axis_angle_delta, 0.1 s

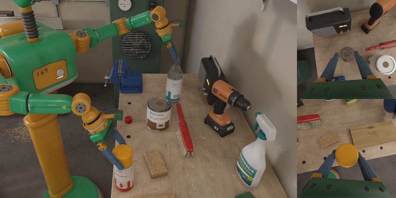R 533 -6 1028, 45 27 -85, 50 -87 -1, 64. L 336 519 1119, 32 28 -90, 63 -77 -1, 52. Camera 944 -365 1665, -53 61 -59, 74 67 3

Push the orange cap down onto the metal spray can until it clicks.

right position: -0.1 0.0 -0.8; rotation: -0.62 0.79 0.01 0.2; gripper: 5.9
left position: 0.0 0.1 0.0; rotation: -0.84 0.05 -0.54 0.1
